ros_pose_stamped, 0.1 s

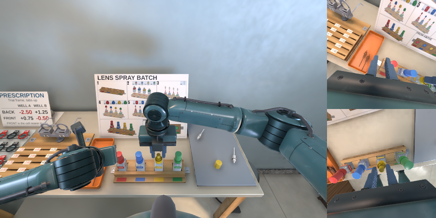R 401 18 916, -1 0 -100, 1 -100 0, 25. L 383 199 943, 63 17 -76, 25 -97 -1, 20. Base. Head 0 40. Camera 114 0 1362, 76 0 -64, 0 -100 0
right_pose: {position: {x: 0.4009, y: 0.0179, z: 0.9159}, orientation: {x: -1.000, y: -0.007, z: 0.007, w: 0.001}}
right_gripper: {position: 0.0250}
left_pose: {position: {x: 0.3829, y: 0.1989, z: 0.9429}, orientation: {x: -0.930, y: -0.115, z: -0.345, w: 0.048}}
left_gripper: {position: 0.0203}
base: {forward: 0.0000, left: 0.0000, turn_left: 0.000}
head: {pan: 0.001, tilt: 0.700}

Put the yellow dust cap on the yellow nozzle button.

right_pose: {position: {x: 0.4013, y: 0.0159, z: 0.9390}, orientation: {x: -1.000, y: -0.007, z: 0.007, w: 0.001}}
left_pose: {position: {x: 0.3711, y: 0.1687, z: 0.9374}, orientation: {x: -0.879, y: -0.107, z: -0.460, w: 0.057}}
base: {forward: -0.0002, left: -0.0002, turn_left: 0.000}
head: {pan: -0.001, tilt: 0.700}
